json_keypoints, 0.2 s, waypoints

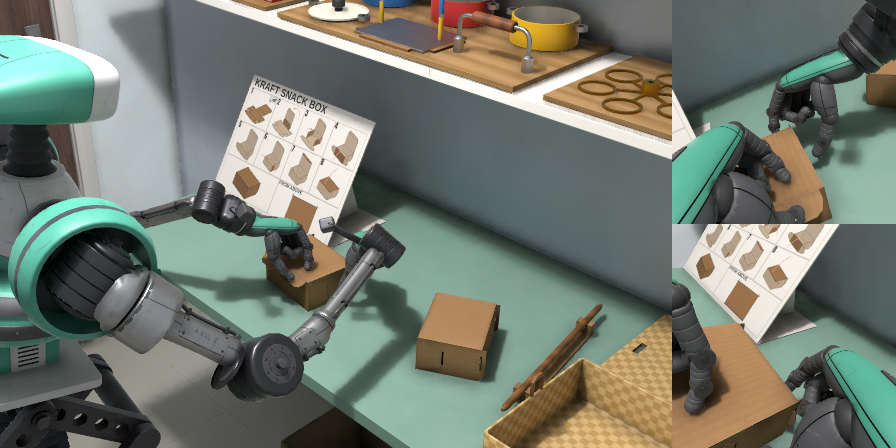R 600 -58 54, -15 41 -90, 74 65 18, 36, tips 15 12 124, 15 82 125, 6 43 74, -10 41 66, -21 39 60. L 510 -26 78, 18 -38 -91, -98 -2 -19, 13, tips 15 -26 124, 16 -65 125, 6 -43 74, -10 -40 66, -21 -39 60. Base. Camera -253 -1244 984, 50 71 -49, 82 -57 0
{"right": {"points": [618.6, -107.5, 162.2, 580.0, -76.0, 49.5, 621.0, -39.7, 59.4], "thumb": [14.9, 11.8, 124.0], "index": [15.1, 81.5, 125.3], "middle": [6.2, 43.4, 74.3], "ring": [-9.7, 40.5, 66.0], "little": [-21.4, 38.9, 60.0]}, "left": {"points": [488.1, 19.3, 187.1, 493.6, -26.3, 75.0, 526.1, -25.7, 81.2], "thumb": [14.9, -26.2, 124.2], "index": [15.7, -65.4, 124.7], "middle": [6.4, -43.2, 74.2], "ring": [-10.0, -40.1, 66.1], "little": [-21.0, -39.2, 59.5]}, "base": [0.0, 0.0, 0.000]}

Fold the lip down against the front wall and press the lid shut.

{"right": {"points": [618.9, -107.8, 161.8, 580.8, -75.6, 49.3, 621.6, -40.2, 59.0], "index": [14.9, 80.8, 125.3], "middle": [6.4, 43.2, 74.2], "ring": [-9.8, 40.5, 65.6], "little": [-21.6, 39.3, 59.0]}, "left": {"points": [458.8, 18.0, 165.6, 495.5, -26.7, 59.3, 523.6, -26.0, 73.4], "thumb": [15.4, -29.7, 123.9], "index": [15.6, -64.8, 124.8], "middle": [6.5, -43.2, 73.4], "ring": [-9.9, -40.4, 64.7], "little": [-20.9, -38.9, 59.1]}, "base": [0.2, 0.0, 0.000]}
